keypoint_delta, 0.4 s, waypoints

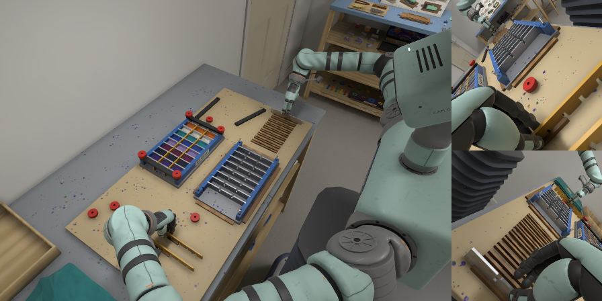R 294 728 908, 0 100 0, -53 0 -85, 10, tips 12 28 104, 20 51 105, 5 51 105. L -127 747 369, 0 100 0, -54 0 -84, 1, tips 12 -32 105, 20 -46 106, 6 -46 106. Base. Camera 784, 4 73 68, 100 -5 0

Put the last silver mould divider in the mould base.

R500502500502500504497500496t500499500i500500500m500500500 L500501500502499503497499496t502481493i498509496m499505496 B500500500
